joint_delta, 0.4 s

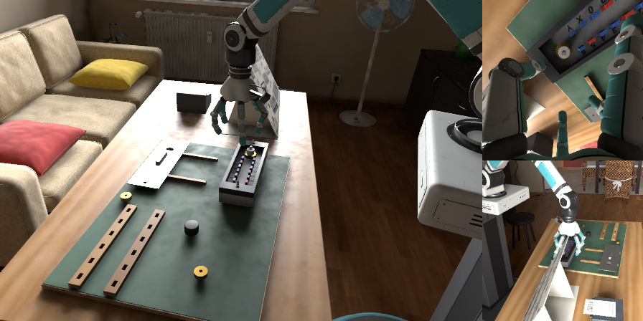R joints 13 42 93 -1 46 -24, 620 -136 113, -2 0 -100, 98 18 -2, 100, tips 0 -58 147, 111 -36 131, 34 47 147, -35 47 147, -113 -37 129. Torso joints 738. Base. Camera 272 752 591, 30 -80 -53, -92 -38 5

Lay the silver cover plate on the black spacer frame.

R432591341505562564466t500518500i502499498m489484500r511485500l500500500 B500500500
